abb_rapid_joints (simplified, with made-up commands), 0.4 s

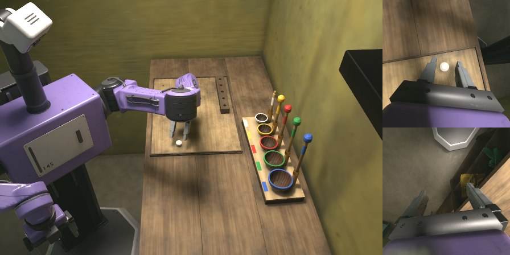R joints 158 40 38 133 -29 -76 81, 355 -161 182, 0 0 -100, 0 100 0, 94. L joints 108 8 -72 135 119 -119 22, 192 424 66, 28 -50 -82, -87 -49 0, 46. Torso joints 694. Base. Camera 930 -194 1058, -52 49 -70, 68 73 0
T_ROB_R: MoveAbsJ [157.9,39.9,38.0,132.6,-29.5,-76.1,81.4], v10, fine, tool0;
T_ROB_R: g_MoveTo 94.0;
T_ROB_L: MoveAbsJ [108.3,7.8,-72.1,134.8,119.3,-118.6,21.8], v10, fine, tool0;
T_ROB_L: g_MoveTo 45.9;
Set_torso [693.9];
Set_base [0.0,0.0,0.0];

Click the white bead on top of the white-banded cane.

T_ROB_R: MoveAbsJ [157.9,39.9,38.0,132.6,-29.4,-76.1,81.4], v10, fine, tool0;
T_ROB_L: MoveAbsJ [107.3,8.6,-70.4,134.2,120.1,-117.4,20.9], v20, fine, tool0;
